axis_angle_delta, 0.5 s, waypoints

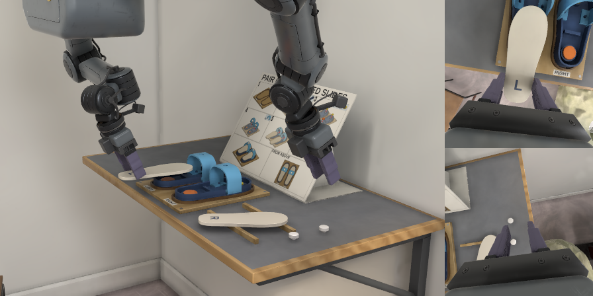R 374 -375 954, 47 0 -88, 0 -100 0, 38. L 155 106 867, 41 -1 -91, 0 -100 1, 57. Base. Camera -494 -1353 1361, 51 82 -26, 85 -53 1

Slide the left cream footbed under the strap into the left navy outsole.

right position: -0.1 0.1 -0.1; rotation: 0.58 0.80 0.18 0.1
left position: -0.1 0.0 -1.1; rotation: 0.36 0.91 -0.18 0.2; gripper: 4.6
base: 0.0 0.0 0.0
